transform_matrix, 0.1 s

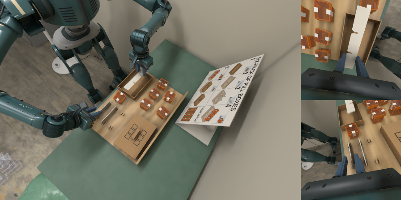R 483 -236 73, -12 67 -73, 99 15 -3, 22. L 472 63 100, 7 0 -100, -99 -15 -7, 29. Camera 807 -271 739, -26 35 -90, 70 71 8
right matrix: -0.096 0.988 -0.124 0.483 0.724 0.154 0.673 -0.236 0.684 -0.025 -0.729 0.073; gripper: 0.022
left matrix: 0.148 -0.987 0.068 0.472 -0.989 -0.148 0.002 0.063 0.008 -0.067 -0.998 0.100; gripper: 0.029

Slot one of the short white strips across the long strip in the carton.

right matrix: 0.002 0.984 -0.176 0.495 0.724 0.120 0.679 -0.216 0.690 -0.129 -0.713 0.108
left matrix: 0.103 -0.976 0.191 0.476 -0.995 -0.103 0.010 0.052 0.010 -0.191 -0.982 0.109; gripper: 0.000
